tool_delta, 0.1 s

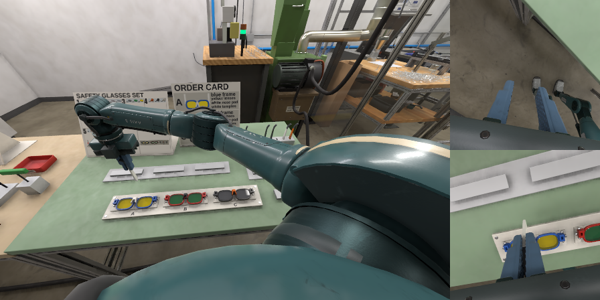R -335 391 350, -1 100 -2, 100 2 9, 5. L -525 393 43, 0 100 1, 82 0 57, 32. Base. Head -40 42. Camera 525, 0 67 74, 100 0 0

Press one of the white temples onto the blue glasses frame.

R471455507501501500495 L500500500 B500500500
